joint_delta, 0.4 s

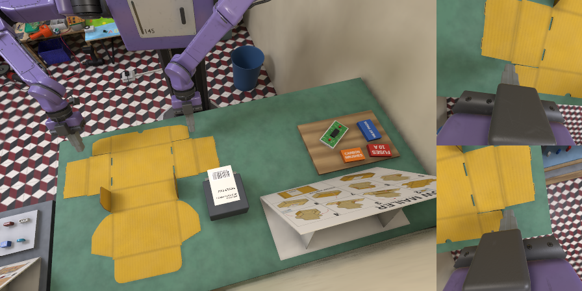R joints 128 86 37 128 -96 -66 59, 464 -330 48, 43 6 -90, 13 -99 0, 0. L joints 132 8 43 127 -88 -56 138, 414 59 48, 42 5 -90, 13 -99 0, 0. Torso joints 697. Camera 873 140 779, -46 1 -89, 6 100 -2

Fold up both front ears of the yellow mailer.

R500500499500501497501500 L499500499499502500498500
